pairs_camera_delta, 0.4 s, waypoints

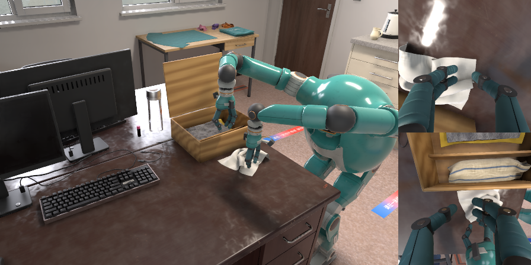R 107 -29 1308, -1 86 51, 83 -28 49, 27, tips 0 -23 145, 12 21 147, -12 21 147. L 219 125 1281, -1 86 51, -47 44 -76, 25, tips 0 22 146, 12 -21 147, -12 -21 147. Base. Camera 810, 1 -86 -51

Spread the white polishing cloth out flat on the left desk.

R: grip=+1 thumb thumb_x=+0 thumb_y=+0 thumb_z=+0 index index_x=+0 index_y=+0 index_z=+0 middle middle_x=+0 middle_y=-1 middle_z=+0 | L: position x=+0 y=+31 z=+17 rotation rx=+0.0 ry=+0.0 rz=+0.1 grip=+1 thumb thumb_x=+0 thumb_y=+0 thumb_z=+0 index index_x=+0 index_y=+0 index_z=+0 middle middle_x=+0 middle_y=+0 middle_z=+0
